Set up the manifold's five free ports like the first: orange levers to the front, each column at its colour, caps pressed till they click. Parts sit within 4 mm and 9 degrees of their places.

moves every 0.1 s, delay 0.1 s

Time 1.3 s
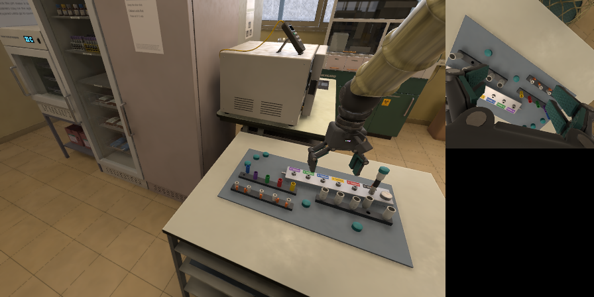C534 R582602373500600500401500513112e564464285

B531502539
R501499498 B520501525
R501498496 B509501510
R502498495
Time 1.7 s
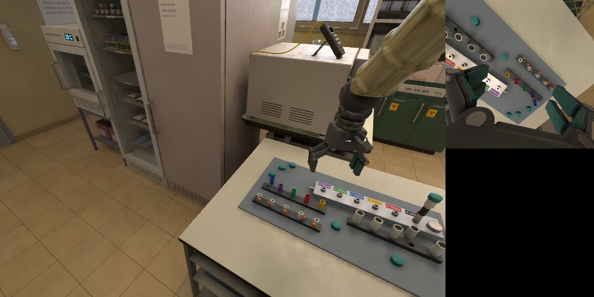C534 R582602373500600499401500513112e564464283

hold
hold
hold
hold
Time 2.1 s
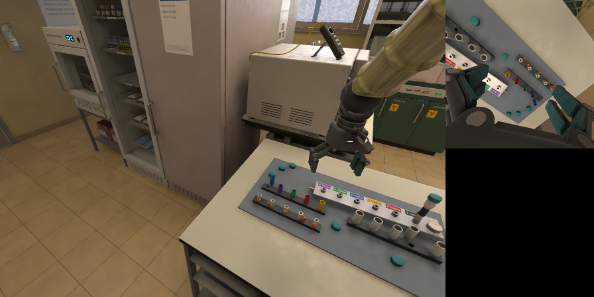C534 R582602373500600500401500513112e564464284

hold
hold
hold
R499505500500489500500 B500500500
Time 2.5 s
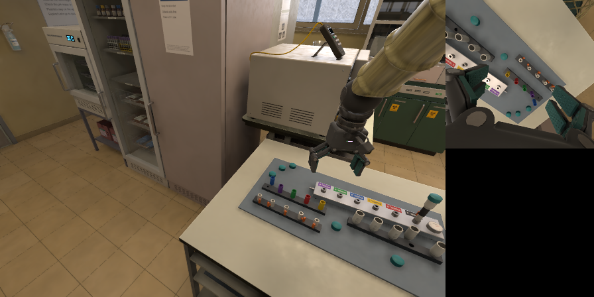C534 R582602373500600500401500513112e564464285

R500510498500477500500
R501516497500467500500
R500521497500461500460
R499523497500459500460
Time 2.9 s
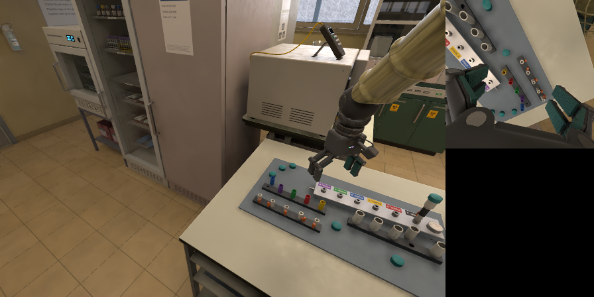C534 R582607372500600500403500474112e573465286

R499523497500459500460
R499524497500459500460
R500525497501458500462
R500525497500458500500
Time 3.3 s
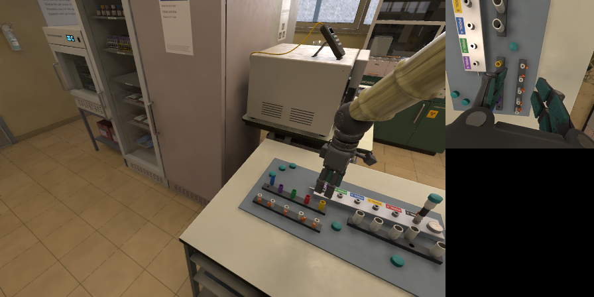C534 R582620371500600500444500417046e593473290

R499525497500458500500
R499525497500458500500
R499525497500459500500
R500526497500459500500
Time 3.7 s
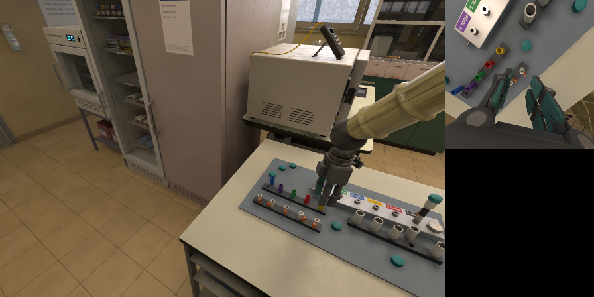C534 R582629370500600500497500400036e604479293

R499526497500459500500
R499524497500462500500
R500522497501467500500
R500519498501477500500
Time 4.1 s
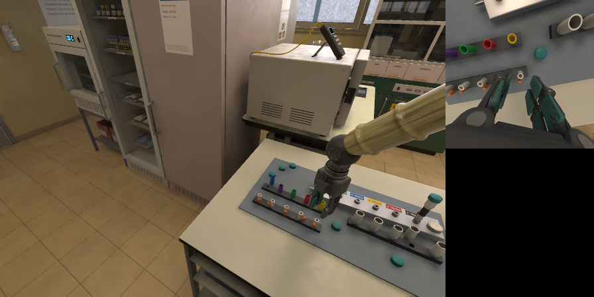C534 R582640368500600499553499415036e616489298

R500515499500488500500
R499509500500495500500
R499504500
hold
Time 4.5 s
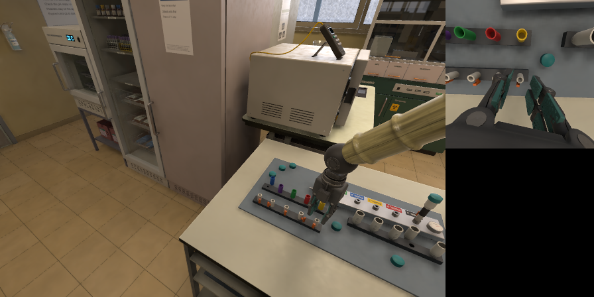C534 R582646368500600500567500426036e619495301

hold
hold
R500509500500500500491
R500518499
R500522500
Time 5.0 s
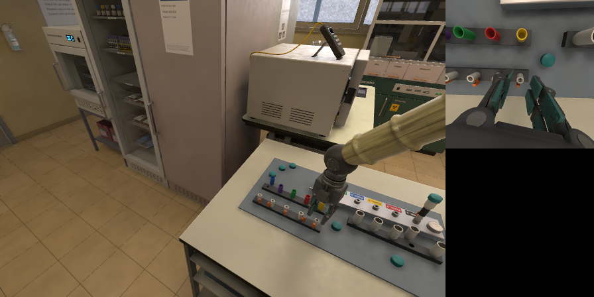C534 R582648368500600500567500426036e619495303

R499521500
R499515500
R499508500500500500466
R500503500
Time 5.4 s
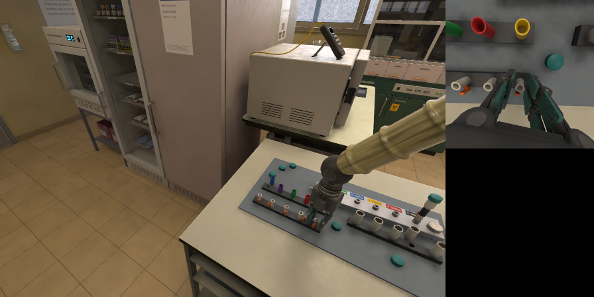C534 R582657368500600500567500426023e617500309

R500501500
hold
R499498500
R500486500
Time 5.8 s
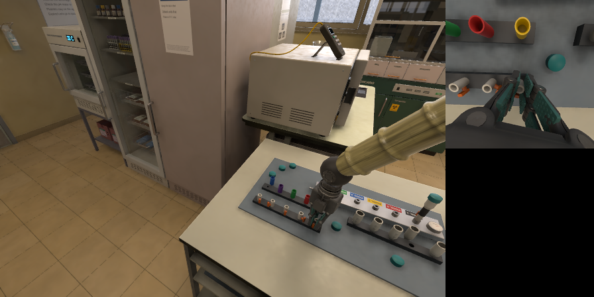C534 R582657368500600500567500426011e617500309

R501471500500501500500
R508459500500509500500
R518456501500520500500e508478468
R529464503500531500500e506481471
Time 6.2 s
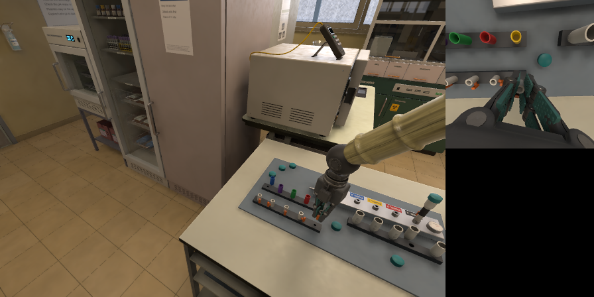C534 R584644368500600500560500420011e619494301

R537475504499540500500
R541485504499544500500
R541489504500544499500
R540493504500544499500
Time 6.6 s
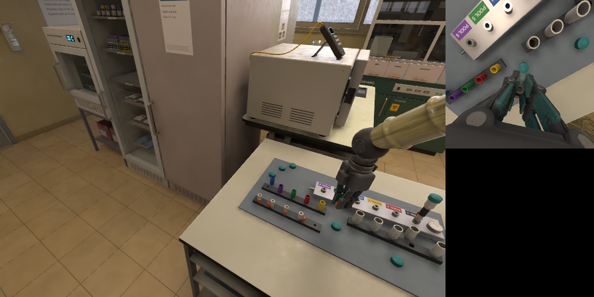C534 R600634370499600500504500400011e620487291

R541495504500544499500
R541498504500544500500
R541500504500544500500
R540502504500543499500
